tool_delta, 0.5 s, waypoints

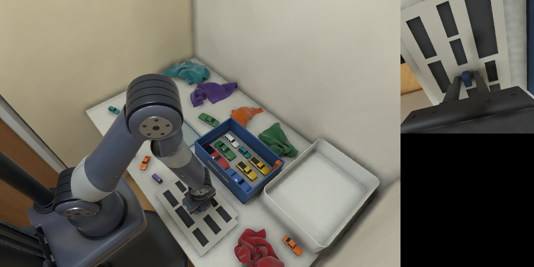R -8 863 311, 0 100 0, 78 0 63, 34. Base. Camera 1690, 0 80 60, 100 1 0

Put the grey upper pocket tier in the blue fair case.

R500499500500500500466 B500500500
